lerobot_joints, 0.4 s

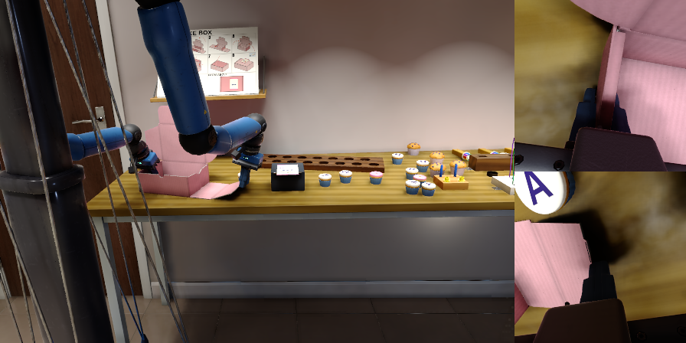R joints 7 9 82 14 -93 -7, 486 -213 36, 0 25 -97, 0 -97 -25, 0. L joints -9 -7 95 -5 -62 11, 483 167 25, 45 1 -89, 0 -100 -1, 13. Torso joints 789. Base. Camera -672 -720 493, 89 34 -31, 35 -94 -4
{"right_j1.pos": 7.1, "right_j2.pos": 9.1, "right_j3.pos": 82.4, "right_j4.pos": 14.2, "right_j5.pos": -93.5, "right_j6.pos": -6.7, "right_grip.pos": 0, "left_j1.pos": -9.1, "left_j2.pos": -6.9, "left_j3.pos": 95.4, "left_j4.pos": -5.1, "left_j5.pos": -62.4, "left_j6.pos": 10.6, "left_grip.pos": 14, "t1.pos": 788.8, "forward.pos": 0.0, "left.pos": 0.0, "turn_left.pos": 0.0}

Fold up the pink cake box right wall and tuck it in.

{"right_j1.pos": 7.5, "right_j2.pos": 9.3, "right_j3.pos": 84.6, "right_j4.pos": 21.7, "right_j5.pos": -96.9, "right_j6.pos": -5.8, "right_grip.pos": 0, "left_j1.pos": -8.8, "left_j2.pos": -7.2, "left_j3.pos": 93.2, "left_j4.pos": -4.6, "left_j5.pos": -58.8, "left_j6.pos": 9.7, "left_grip.pos": 0, "t1.pos": 787.8, "forward.pos": 0.0, "left.pos": 0.1, "turn_left.pos": 0.0}
